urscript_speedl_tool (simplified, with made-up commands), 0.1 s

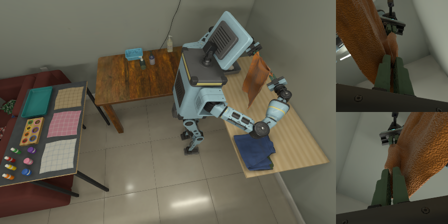R 713 945 938, -14 -5 99, -75 66 -8, 5. L 685 948 1133, 14 -4 -99, 76 -64 14, 7. Base. Camera 2207, -3 83 55, 100 4 0

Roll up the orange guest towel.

right: speedl(in_tool([0.008, -0.002, 0.000, 0.01, 0.01, 0.41]), a=5)
right: rq_move(248)
left: speedl(in_tool([0.009, 0.001, 0.002, -0.01, 0.00, -0.34]), a=5)
left: rq_move(241)
set_base([0.000, 0.000, 0.00])
